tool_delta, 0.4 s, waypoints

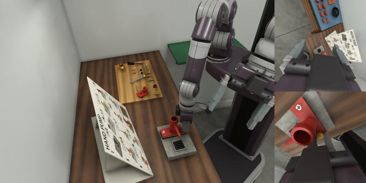R 156 751 606, 0 100 0, 20 0 98, 29. L 210 412 363, -43 86 -28, -86 -30 41, 94. Base. Camera 815, -5 66 75, 100 8 0

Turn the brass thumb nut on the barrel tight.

R503506500500500399500 L500500500500500500500 B500500500
